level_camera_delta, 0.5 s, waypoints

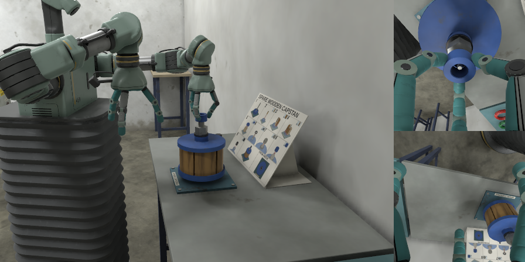R -180 272 951, 0 100 0, 12 0 99, 142, tips 0 -82 147, 71 41 147, -71 41 147. L 14 344 1281, 0 100 0, 99 1 17, 37, tips 0 27 145, 23 -13 146, -23 -13 146. Base. Camera 599, 0 30 95, 100 0 0

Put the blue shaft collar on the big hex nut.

R500500500500500500500 L500513500500500500485t500477489i471517482m530516482 B500500500
